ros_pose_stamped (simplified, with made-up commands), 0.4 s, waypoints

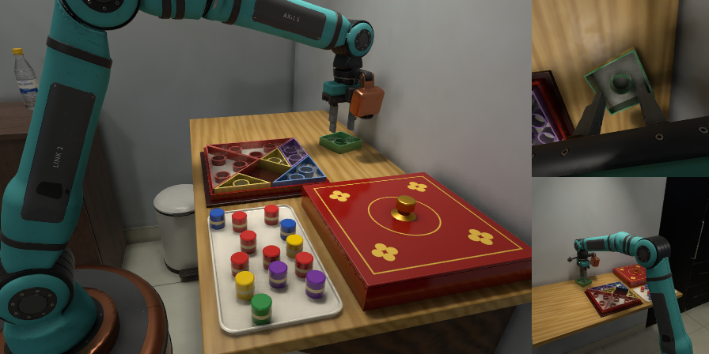R 790 278 60, 0 0 -100, 97 23 0, 44. Camera 499 -579 366, 8 88 -46, 100 -10 0
pose: {position: {x: 0.7898, y: 0.2782, z: 0.0604}, orientation: {x: 0.621, y: 0.784, z: -0.001, w: 0.000}}
gripper: {position: 0.0444}

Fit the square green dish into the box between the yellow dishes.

pose: {position: {x: 0.7904, y: 0.2783, z: 0.0203}, orientation: {x: 0.624, y: 0.781, z: -0.001, w: 0.000}}
